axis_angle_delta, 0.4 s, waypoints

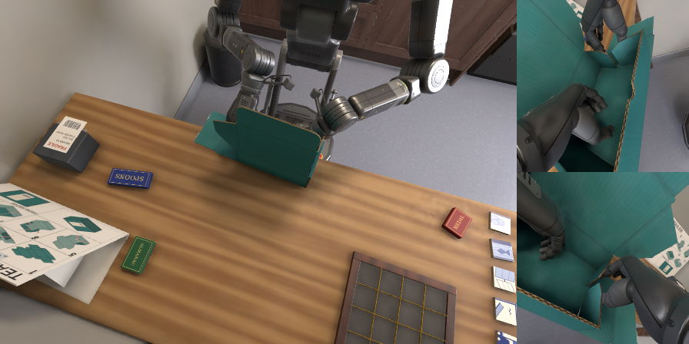R 424 -117 867, 14 -2 -99, 98 -12 14, 35, tips 15 34 125, 20 79 129, 4 91 125, -12 97 122, -27 97 106. L 442 34 837, 0 0 -100, -56 83 0, 36, tips 16 -19 124, 21 -70 125, 4 -70 125, -13 -73 122, -27 -75 109. Base. Camera 852 40 1590, -40 -10 -91, -28 96 1

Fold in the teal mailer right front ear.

right position: 0.5 3.3 -0.1; rotation: -0.61 0.56 -0.57 0.1; gripper: 3.7; thumb: 0.0 -1.3 -0.1; index: 0.1 -0.3 -0.4; middle: 0.0 -1.3 0.0; ring: -0.1 -1.8 0.0; little: 0.0 -1.4 0.3
left position: -0.2 0.1 -1.5; rotation: -0.82 -0.55 0.17 0.3; gripper: 2.1; thumb: 0.0 -0.8 0.0; index: 0.0 0.1 0.0; middle: 0.0 -0.1 0.0; ring: 0.0 0.0 0.0; little: 0.0 0.0 0.1
base: 0.0 0.0 0.0
